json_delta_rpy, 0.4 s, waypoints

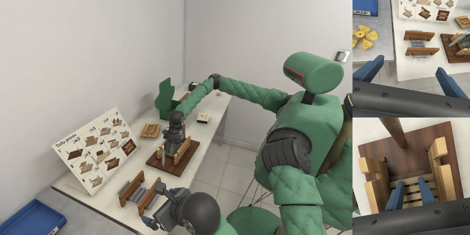R 615 214 52, -4 34 -94, 99 13 0, 30. L 376 612 232, 73 -16 -66, -15 -99 8, 110. Base. Camera 139 871 753, 48 -72 -50, -83 -55 0

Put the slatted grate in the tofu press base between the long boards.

{"right": {"position": {"x": -1.5, "y": 8.3, "z": -1.6}, "rotation": {"roll": 0.1, "pitch": 0.1, "yaw": 0.1}}, "left": {"position": {"x": 0.1, "y": -0.3, "z": 0.2}, "rotation": {"roll": 0.1, "pitch": -0.1, "yaw": 0.0}}}
